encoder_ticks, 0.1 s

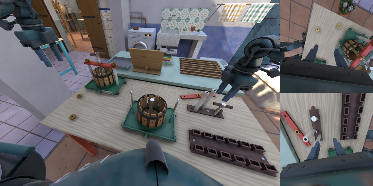R joints 121 58 -120 96 -75 86 -56, 469 -335 206, 0 -1 -100, -100 1 0, 44. L joints 125 61 -107 75 -78 109 -76, 467 443 327, -2 1 -100, 100 0 -2, 53. Torso joints 335. Base. Head 7 43. Camera 111 10 509, 73 9 -68, 12 -99 0
3421,2704,683,3141,1194,3024,1411,44,3467,2743,833,2907,1164,3284,1180,53,335,0,0,2048,2128,2537

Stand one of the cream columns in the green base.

3421,2703,683,3142,1194,3024,1412,44,3466,2742,833,2905,1164,3284,1179,53,335,0,-28,2100,2129,2537
